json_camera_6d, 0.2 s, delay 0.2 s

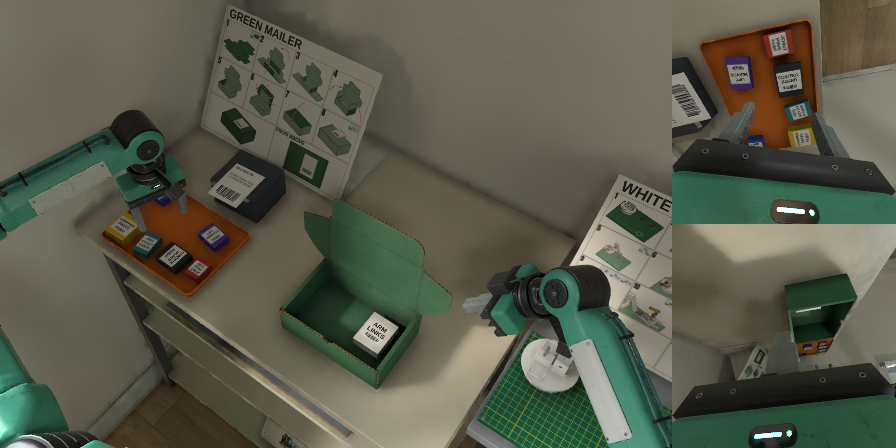R 227 135 1072, -51 20 84, -59 63 -50, 0. L -337 -16 1252, -1 63 78, -84 42 -35, 74. Base. Camera 1896, 0 -62 -78
{"right": {"position": [0.227, 0.135, 1.072], "rotation": [0.633, 0.747, 0.203, -0.587, 0.634, -0.504], "gripper": 0.000}, "left": {"position": [-0.337, -0.016, 1.252], "rotation": [0.544, 0.657, -0.522, -0.839, 0.420, -0.346], "gripper": 0.074}, "base": [0.000, 0.000, 0.000]}

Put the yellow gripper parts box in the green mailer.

{"right": {"position": [0.227, 0.135, 1.072], "rotation": [0.633, 0.747, 0.203, -0.587, 0.634, -0.504], "gripper": 0.000}, "left": {"position": [-0.427, -0.035, 1.300], "rotation": [0.795, 0.484, -0.366, -0.606, 0.615, -0.504], "gripper": 0.074}, "base": [0.000, 0.000, 0.000]}
